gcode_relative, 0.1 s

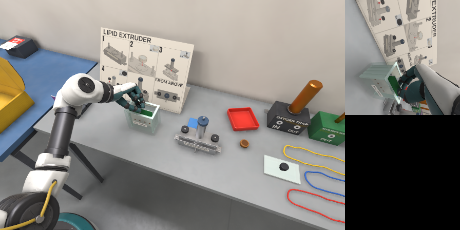R 480 -543 137, -15 -59 -80, 96 -28 2, 2, tips 15 38 124, 24 56 125, 6 55 125, -10 43 56, -21 42 51. Base. Camera 42 -643 637, 63 -4 -78, -3 -100 2

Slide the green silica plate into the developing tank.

G91 G1 X1.3 Y-1.0 Z3.2 A0.0 B0.0 C0.0 S15.9
M100 (index) -1.2 -0.8 -0.2
M100 (ring) 0.0 -2.0 1.0
M100 (little) 0.2 -2.2 2.2
